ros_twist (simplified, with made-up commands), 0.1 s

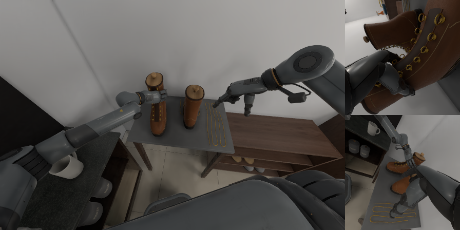R 365 -323 306, 1 0 -100, 68 73 1, 71, tips 17 -13 122, 29 105 123, 6 44 75, -13 40 67. L 677 -75 174, 85 -30 -43, 34 94 0, 77, tips 22 0 124, 28 -94 125, 6 -93 125, -17 -93 121. Base. Camera 127 -22 631, 62 -17 -76, -27 -96 0

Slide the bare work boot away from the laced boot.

right_twist: {linear: {x: 0.005, y: 0.003, z: 0.000}, angular: {x: 0.00, y: 0.00, z: 0.00}}
right_gripper: {position: 0.071}
right_thumb: {thumb_x: 0.000, thumb_y: 0.000, thumb_z: 0.000}
right_index: {index_x: 0.000, index_y: 0.000, index_z: 0.000}
right_middle: {middle_x: 0.000, middle_y: 0.000, middle_z: 0.000}
right_ring: {ring_x: 0.000, ring_y: 0.000, ring_z: 0.000}
left_twist: {linear: {x: -0.016, y: 0.160, z: -0.005}, angular: {x: -0.02, y: 0.01, z: 0.33}}
left_gripper: {position: 0.062}
left_thumb: {thumb_x: -0.012, thumb_y: -0.001, thumb_z: 0.000}
left_index: {index_x: 0.000, index_y: 0.010, index_z: -0.005}
left_middle: {middle_x: 0.000, middle_y: 0.000, middle_z: 0.000}
left_ring: {ring_x: 0.000, ring_y: 0.000, ring_z: 0.000}
cmd_vel: {linear: {x: 0.000, y: 0.000}, angular: {z: 0.00}}
